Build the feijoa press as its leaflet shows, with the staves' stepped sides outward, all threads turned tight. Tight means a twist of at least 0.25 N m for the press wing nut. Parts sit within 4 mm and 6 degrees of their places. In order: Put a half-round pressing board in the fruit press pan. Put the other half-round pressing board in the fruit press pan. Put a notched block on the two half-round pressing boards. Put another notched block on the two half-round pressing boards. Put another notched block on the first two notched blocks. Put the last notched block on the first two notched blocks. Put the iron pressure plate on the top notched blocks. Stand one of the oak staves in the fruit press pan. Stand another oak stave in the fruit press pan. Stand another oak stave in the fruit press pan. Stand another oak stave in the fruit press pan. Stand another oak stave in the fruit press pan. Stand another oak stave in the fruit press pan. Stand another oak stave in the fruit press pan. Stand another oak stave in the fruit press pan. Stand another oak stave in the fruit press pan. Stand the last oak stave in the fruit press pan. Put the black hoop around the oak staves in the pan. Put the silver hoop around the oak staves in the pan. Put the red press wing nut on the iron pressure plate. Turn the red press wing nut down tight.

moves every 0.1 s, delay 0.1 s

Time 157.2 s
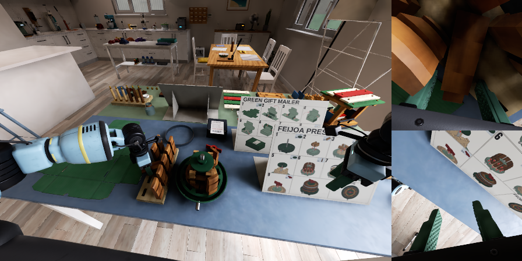C542 R601595298500600500572500569048e641542232 L443639335501600499546499411058e384564290

L500505500
hold
hold
hold
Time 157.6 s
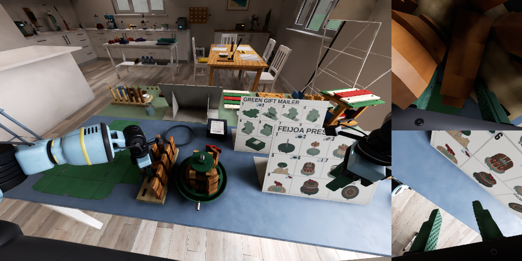C542 R601595298500600500572500569048e641542232 L443641335501600499546499411058e384565290

L500500500500500500468
hold
hold
hold
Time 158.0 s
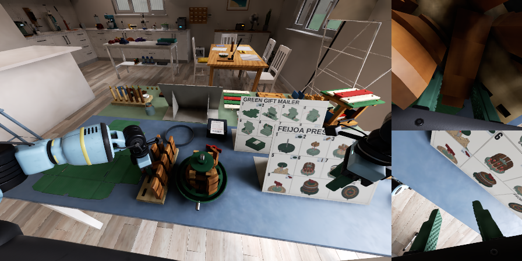C542 R601595298500600500572500569048e641542232 L443641335501600499546499411039e384565290

hold
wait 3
R491497501502498502497 L500491500
R479492502504495505500 L500481500
R461485504508490509500 L500465500e494482500
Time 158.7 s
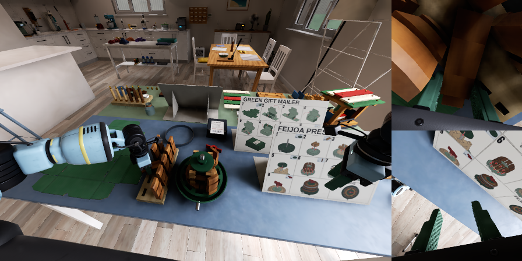C542 R597593299497600503570500572045e641542233 L443637335501600499546499411039e383563290

R446481505511486512500 L500454499
R438477506512484515500 L500447500
R435476505511484517500 L501446500
R433475505510483518500e493496520 L503446499500501499500
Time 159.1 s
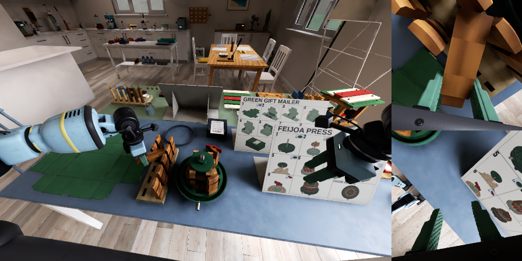C542 R572584301474595516553500585045e640541237 L443615335501600499547499412039e381554290

R432474504509483518500e492495523 L509450496501503497500
R432473504508483519500e490497526 L524462489504507492500
R433473503507483520500e487498528 L540475483507512486500
R435474503506484520500 L549484478507514482500
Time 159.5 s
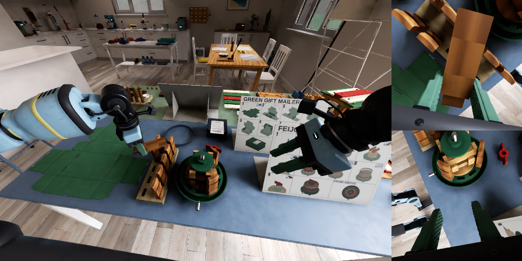C542 R540572303443580516527500596045e635540249 L456598330516599505535500406039e380549289

R440475502505485519500 L552487477506515480500
R454481501503488514500 L553489475505515479500
R470487501502492510500 L553488475505515479500e504508503
R486494501 L553488474503515479500
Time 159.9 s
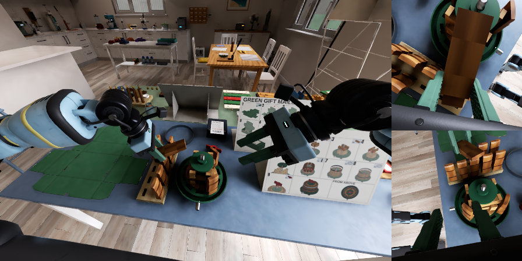C542 R523564303427568509512500599045e629542260 L478593319545589506513500401039e381552290

R496498500 L553487474502515479500
L552486474501515479500
L548487475500514480500
L537490480499510484500
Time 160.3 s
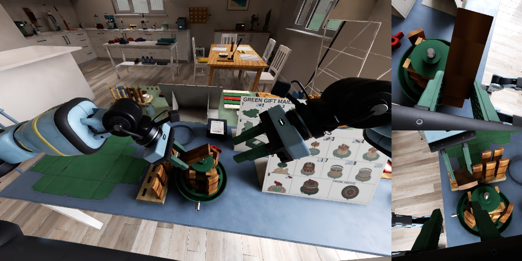C542 R523564303427568509512500599045e629542260 L497587309566575496494500400039e386558293

L524494487499507489500e509508505
L512497494500504494500
hold
hold
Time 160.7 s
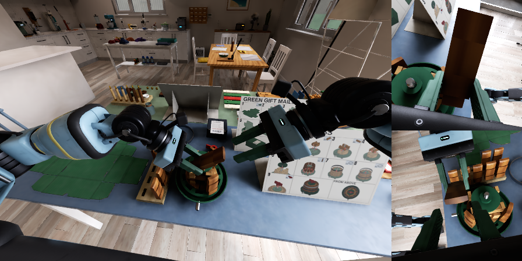C542 R523564303427568509512500599045e629542260 L503585305573568491487500401039e388560295

L500500500
R499501500
R495503501500500501500
R491505501499501502500
R493504501
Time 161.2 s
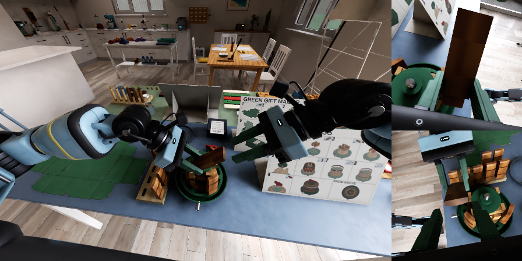C542 R521565303426567509513501599045e628542261 L503585305573568491487500401039e388560295

hold
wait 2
R500501500
R498502501e499497501
R497503501
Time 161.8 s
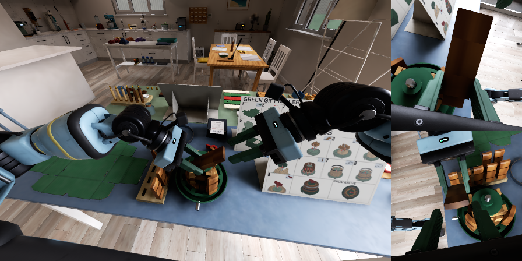C542 R520566304426566509513501599045e627542262 L503585305573568491487500401039e388560295

R496503501
R496504500
R496504500
R495504500
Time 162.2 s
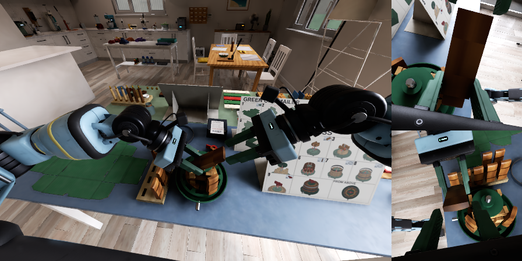C542 R518567304426566509513501599045e627543263 L503586306573568491487500401039e388560295

R495504501
R496504501
R496503501
R496503500
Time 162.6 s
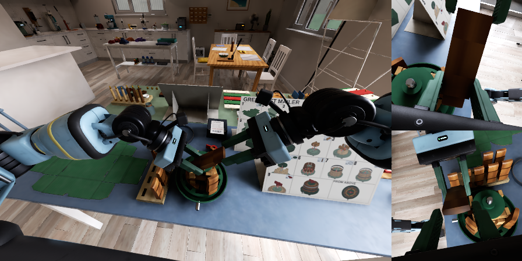C542 R517569304426566509513501599045e625543265 L503586305573568491487500401039e388560295

R496504500
R496504500
R496503501
R496503501
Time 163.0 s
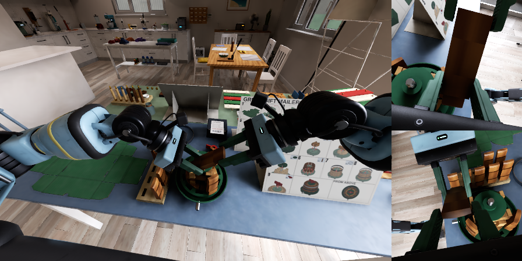C542 R514571304426566509513501599045e624544266 L503586306573568491487500401039e388560295

hold
hold
hold
R500500500500500500481
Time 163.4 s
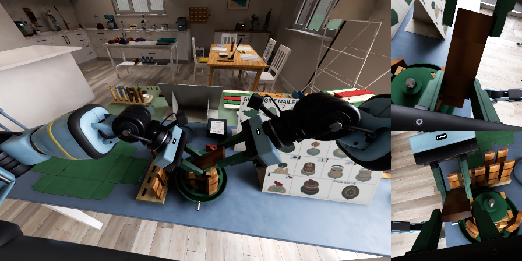C542 R514571304426566509513501599045e624544266 L503586306573568491487500401039e388560295

hold
R500500500
hold
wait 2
L500500500500500500515
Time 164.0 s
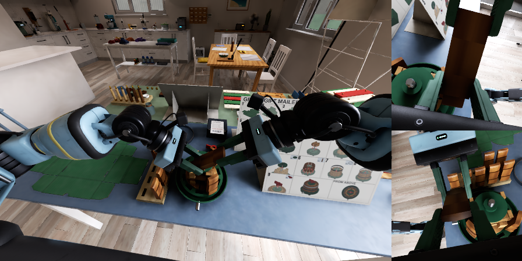C542 R514571304426566509513501599039e624544266 L503586306573568491487500401039e388560295

hold
hold
hold
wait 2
L494494501
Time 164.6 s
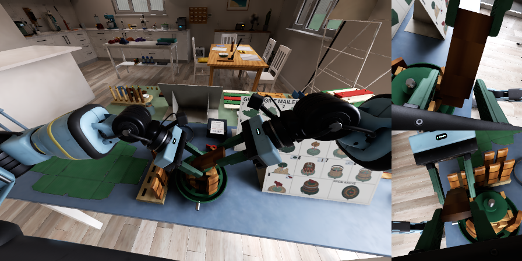C542 R514571304426566509513501599039e624544266 L503586306573568491487500401054e388560295

L485487502
L472477503500499501500
L460472505500498502500
L448481509501493507500
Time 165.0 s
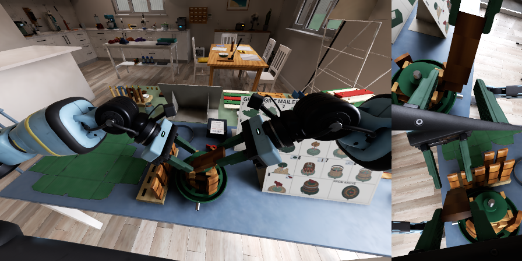C542 R514571304426566509513501599039e624544266 L492577307572569492489500401054e380555289

L440496513501487514500
L437510514499483519500
L436519515498480521500
L435523515496479522500e481490476
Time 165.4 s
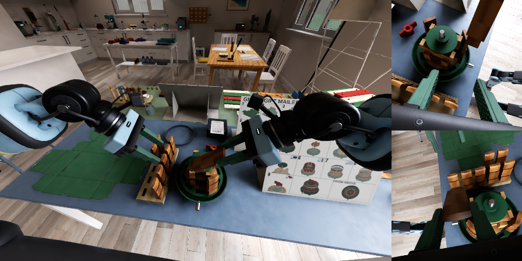C542 R514571304426566509513501599039e624544266 L462580314550586508516500401054e368549277

L434523514495478522500e485490479
L434522513493478522500
L435522512492479522500
L437521511490479520500
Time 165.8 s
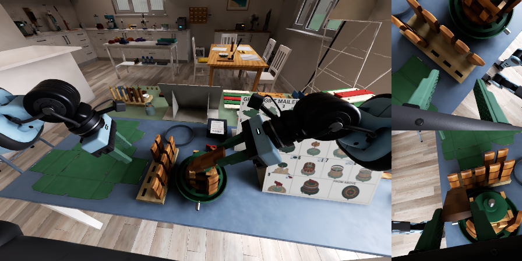C542 R514571304426566509513501599039e624544266 L435589319518598509546500411054e363547269

L441520509490481518500
L455515507492486514500
L472510504494491509500
L487505502497495505500
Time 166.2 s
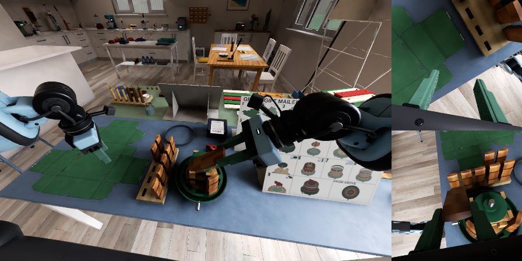C542 R514571304426566509513501599039e624544266 L418595321501600500562499421054e362548267

hold
hold
L500500500
R499500500500498500500
R492500501500492497500
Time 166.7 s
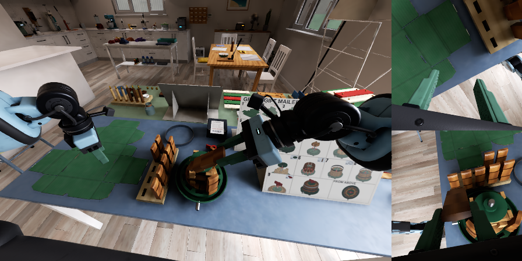C542 R514571304426566509513501599039e624544267 L418595321500600500562500422054e362548268

R483500503500484493500
R471500507501472489500
R465500512503461485500
R467499517506456484500
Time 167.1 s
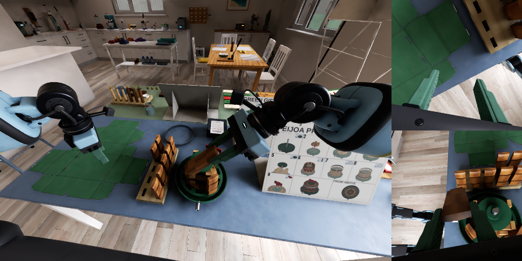C542 R503571307439577483473500596039e605542283 L418595321500600500562500422054e362548268

R472498521508455484500e417479536
R480499527511455485500
R487499533514454487500
R494501538515455490500
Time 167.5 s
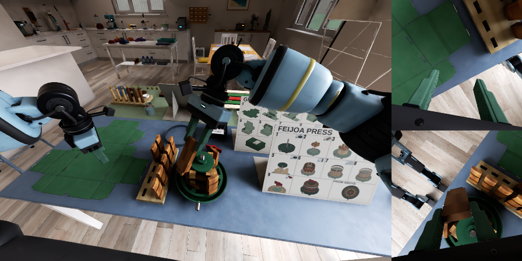C542 R494571317471589466424500565039e570534294 L418595321500600500562500422054e363548268

R499501542516456493500
R504506546518457495500
R507514548519456498500
R508523546518457501500
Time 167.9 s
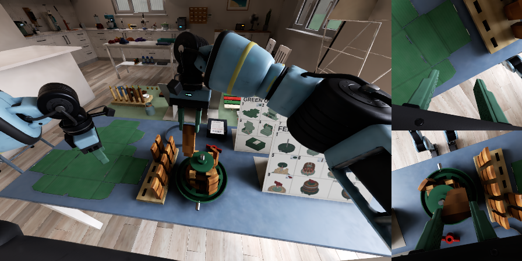C542 R494573334498598479400499504039e549531294 L418595321500600500562500422054e363548268

R503539535516463503500
R499553521513471503500
R500559506507483502500
R503555497503494501500
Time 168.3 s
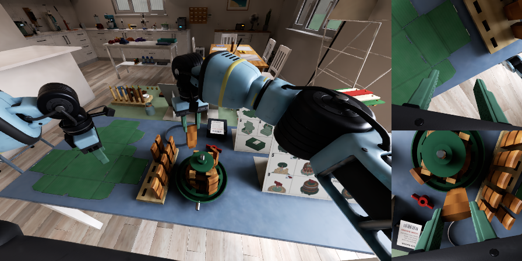C542 R494594346501600499411500454039e552540295 L418595321500600500562500422054e362548268

R504542495
R503527496
R502513498
hold
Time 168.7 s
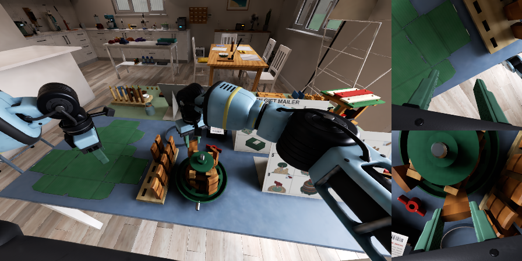C542 R496606344500600500411500454039e555547296 L418595321500600500562500422054e362548268

hold
hold
R500500499
R500502498
R500503499
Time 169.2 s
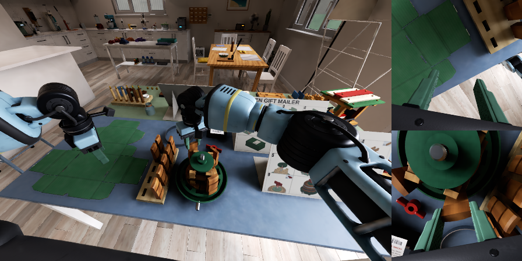C542 R496607344500600500411500454039e556547296 L418595321500600500562500422054e362548268

R500505500
R500505500
R500506499
R500505500
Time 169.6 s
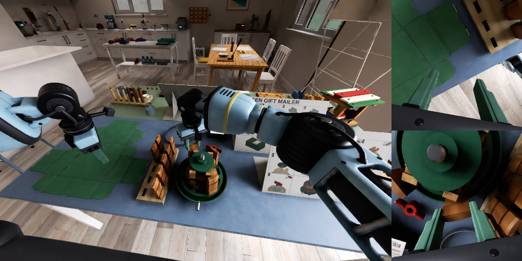C542 R496610343500600500411500454039e556548296 L418595321500600500562500422054e362548268

R500506500
R500506500
R500506500
R500505500
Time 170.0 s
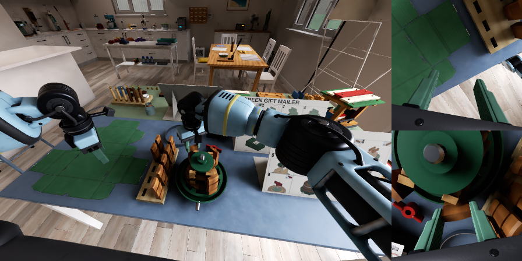C542 R496612343500600500411500454039e556550295 L418595321500600500562500422054e362548268

R500504500
R500503500
hold
hold
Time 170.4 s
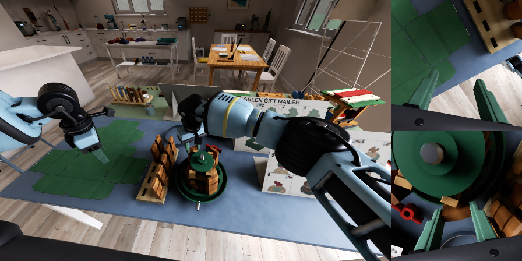C542 R496613343500600500411500454039e556551295 L418595321500600500562500422054e362548268

R500499500500500500510
R500499500500500500509
hold
hold
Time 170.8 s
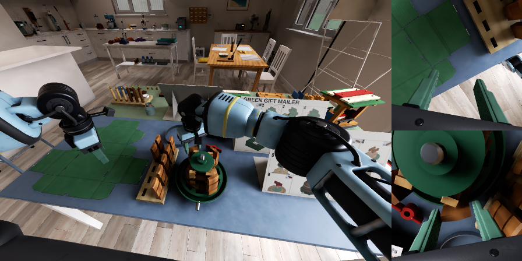C542 R496613343500600500411500454048e556550295 L418595321500600500562500422054e362548268

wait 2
R500490500 L506503505500504500492
R502479499500501500500 L513506512500509500500
R514469495500509500500e520479501 L525511523500517500500
R529467488500518500500 L534515532500525500500e528505538
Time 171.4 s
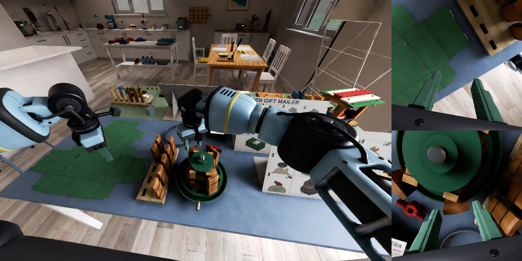C542 R500603342500600500408501462048e560545296 L426598328500600500547500411046e367549274

R546476482500529501500 L541517537500529500500e535505542
R558489476500537501500 L543517539501530500500
R564497473499541500500 L542519538501530500500
R564497472499542500500 L539517536501528500500
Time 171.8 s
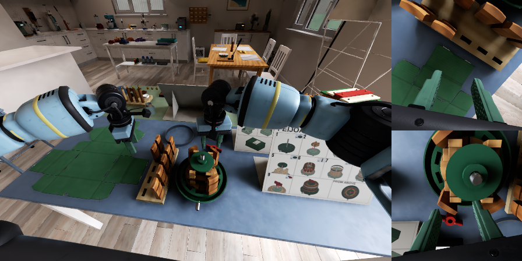C542 R524598332500600501401500515048e585540292 L443606344500600500504500400046e383552292

R564498472499542500500 L529512527501521500500
R564498472499542500500 L518507517501513500500
R564498472500542500500e555496463 L508503508501506500500
R563498472500541500500e552496458
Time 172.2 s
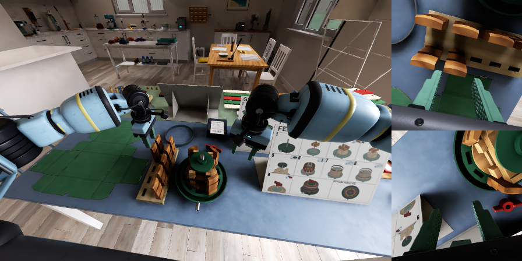C542 R547597322500600501423499563048e611539278 L450609351500600500487500401046e393554298

R564498472499541500500e549497453
R564498473499542500500
R564498473499542500500
R563498473499541500500
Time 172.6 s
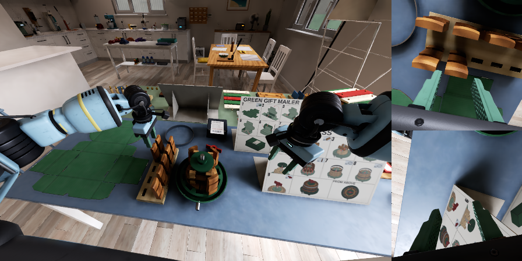C542 R575596310500600500474500597048e631539257 L450609351500600500487500401046e393554298

R561497473500540500500
R557498475500537500500
R543499481500528500500
R528499488500518500500
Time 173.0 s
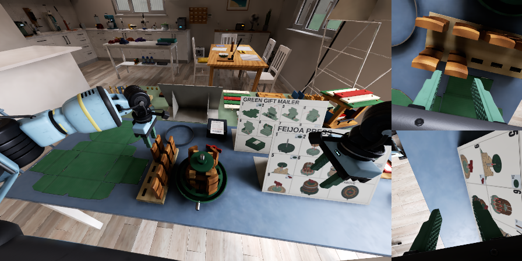C542 R598595300499600500526500597048e641542235 L450609351500600500487500401046e393554299

R513499495499509499500
R504500499
hold
hold
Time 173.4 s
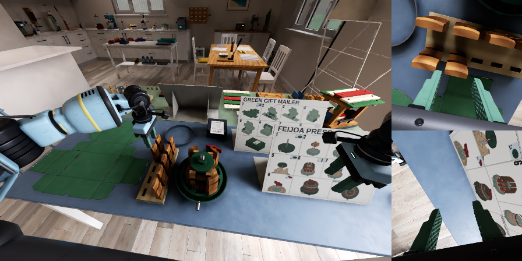C542 R601595299500600500534500594048e641542232 L450609351500600500487500401046e393554298

L500505500
L500511501500501500500
L499520501
L499524500
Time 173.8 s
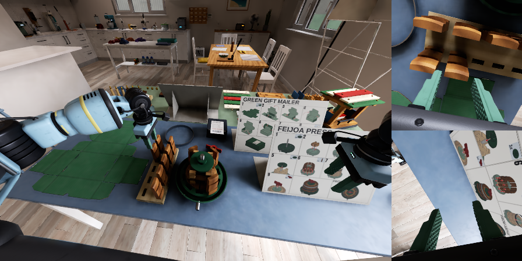C542 R601595299500600500534500594048e641542233 L450614351500600500486500401046e393556298

L500521500
L500514500
L500507500
hold
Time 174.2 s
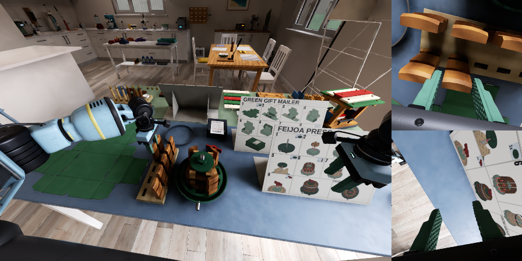C542 R601595299500600500534500594048e641542233 L449620351500600500486500401046e393559298

hold
hold
L500500500500500500480
hold
hold
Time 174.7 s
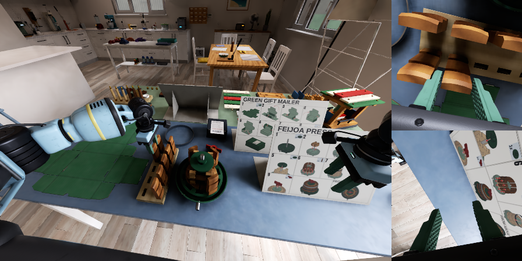C542 R601595299500600500534500594048e641542233 L449621351500600500486500401039e393559298

hold
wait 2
L500494500
L500487500
L500481500
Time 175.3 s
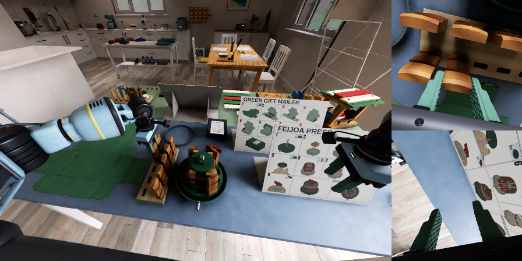C542 R601595299500600500534500594048e641542233 L449617351500600500486500401039e393558298

L500477500
L500464500
L501451500499501500500
L502441498499503500500
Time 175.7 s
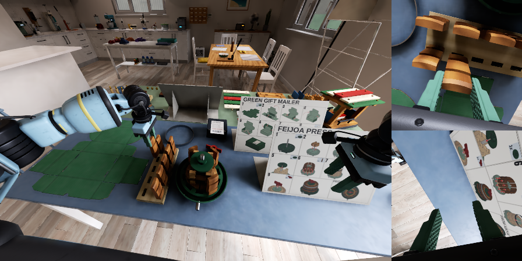C542 R601595299500600500534500594048e641542233 L450603351500600500486500401039e393552299

L505441494500508500500e501472502
L514454482500525500500e501477501
L523472469500542500500
L529489463500551500500
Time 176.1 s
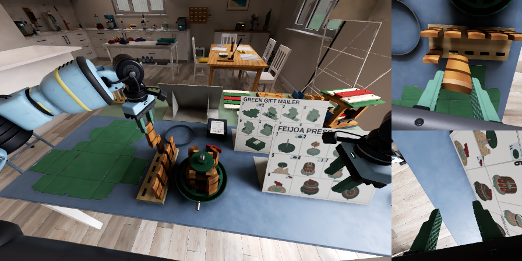C542 R601595299500600500534500594048e641542233 L457583342500600501444500417039e393543299

L530502461500553500500
L531508461500554500500
L531508461500554500500
L530508461500553500500e514503507
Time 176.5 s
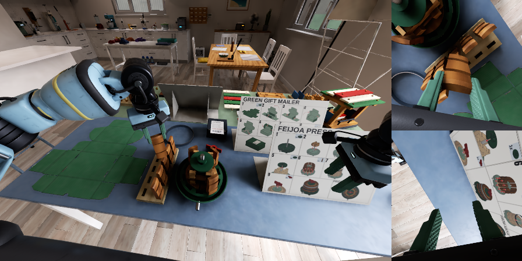C542 R601595299500600500534500594048e641542233 L468585327500600501404500473039e397545301

L530509462500553500500e517502508
L531513463500554501500
L533519466499552500500
L531532479499540500500
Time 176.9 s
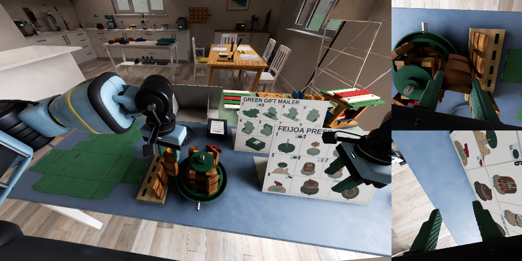C542 R601595299500600500534500594048e641542233 L482591311500600500413500549039e406548305

L527543493500527500500
L518539502500514500500
L510526505
L504513504
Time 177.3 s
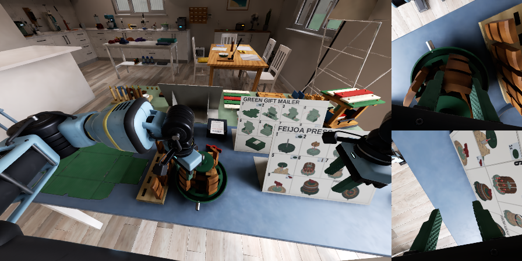C542 R601595299500600500534500594048e641542233 L490607310499600500428500570039e413556307

hold
hold
hold
L500500501
L501501502
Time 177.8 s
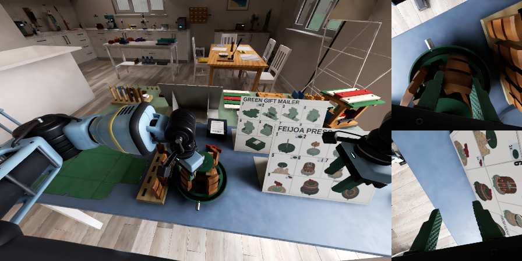C542 R601595299500600500534500594048e641542233 L490607311500600500428500570039e413557307

L503502502
L503503503
L502503503
L501504502
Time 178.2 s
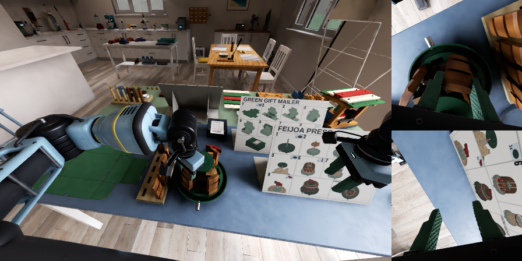C542 R601595299500600500534500594048e641542233 L491608312500600500428500570039e414557307

L500505500
L500506500
L500505500
L500505500
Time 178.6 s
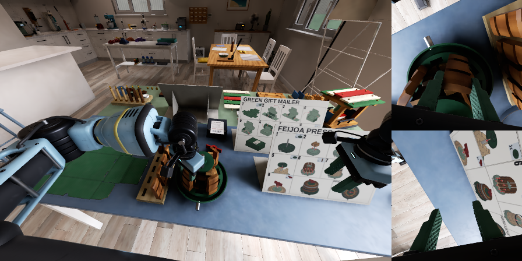C542 R601595299500600500534500594048e641542233 L492611312500600500428500570039e415558307

L500505500
L500505500
L500505500
L500505500
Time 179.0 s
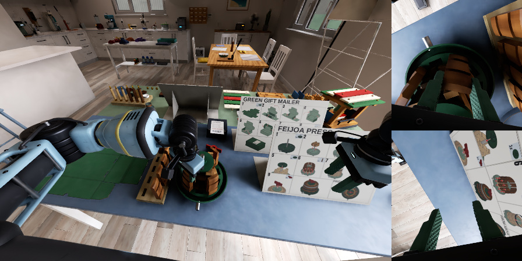C542 R601595299500600500534500594048e641542233 L492613312500600500428500570039e415560307

hold
L500501500
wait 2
L500501500500500500510
L500501500500500500509
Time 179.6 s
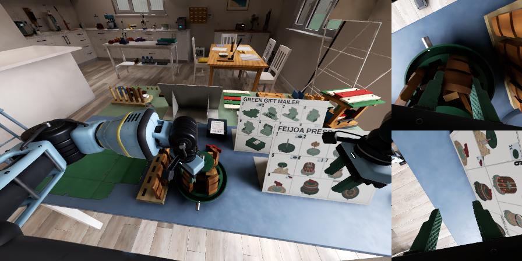C542 R601595299500600500534500594048e641542233 L492614312500600500428500570046e415560307

hold
hold
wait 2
L500489500
L498477501500499500500
